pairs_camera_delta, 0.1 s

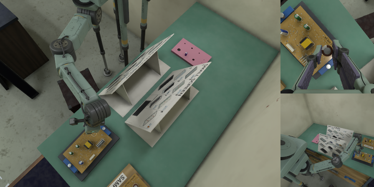R -235 158 803, -37 40 84, -14 -92 38, 23. Base. Camera 925, 3 -39 -92

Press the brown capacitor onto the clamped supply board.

position x=+10 y=+15 z=+11 rotation rx=-0.5 ry=+0.5 rz=+0.5 grip=-23 | base forward=+0 left=+0 turn_left=+0.0
